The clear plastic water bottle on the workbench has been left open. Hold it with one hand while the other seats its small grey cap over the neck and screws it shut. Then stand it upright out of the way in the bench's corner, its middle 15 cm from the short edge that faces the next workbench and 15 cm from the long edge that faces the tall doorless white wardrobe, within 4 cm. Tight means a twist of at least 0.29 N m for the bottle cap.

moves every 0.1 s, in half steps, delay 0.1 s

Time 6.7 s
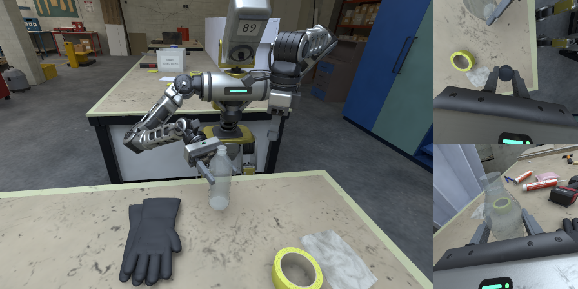C531 R514592363561526425423500437063e424611433 L540567376499600500520500598028e580514437

R616516533500476500500e570522466 L517500496500456498500e514506498
R615516531500474500500 L516506498500460500500
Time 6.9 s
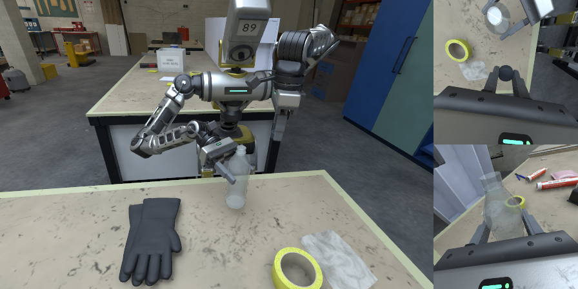C531 R528594366568526431429500430063e432613430 L542567376500600500503500600028e581514437

R609514530500476500500e556498462 L512514498500468500500
R601516531500478500500e551494467 L510518499500478500500
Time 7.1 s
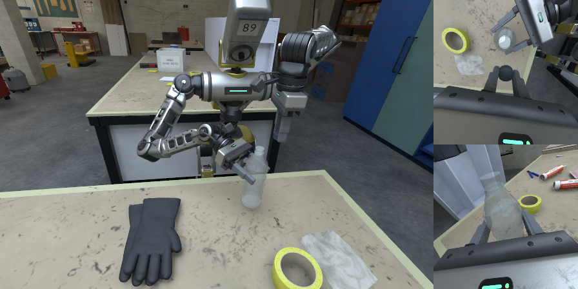C531 R540596370574526438436500424063e438613425 L544568376500600500490500599028e582514437

R575526523500482498500e535496479 L506528499500488500500
R551536514500486498500e512492488 L506534499500494500500
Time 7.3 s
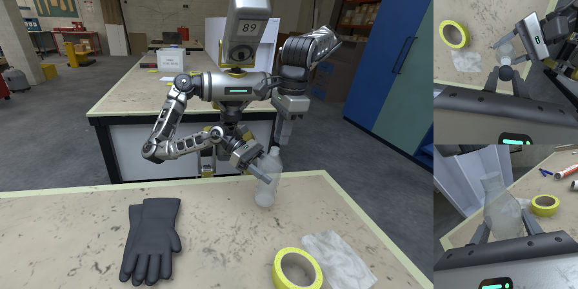C531 R549598373578526443441500419063e443613423 L545571376500600500485500599028e583515437

R525532508502492500500e501494494 L502534500
R510522503502496500500 L500530500
